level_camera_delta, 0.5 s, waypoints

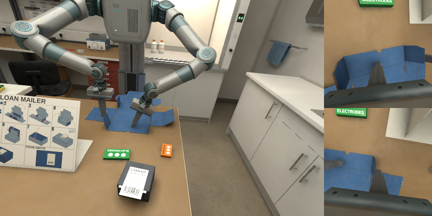R -293 536 751, 0 100 0, -100 0 2, 0. L -120 592 745, -38 93 1, -93 -38 2, 0. Base. Camera 1388, 5 52 85, 100 -9 0

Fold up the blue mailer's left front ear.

R565540498500500499500 L500507501500500500501 B500500500
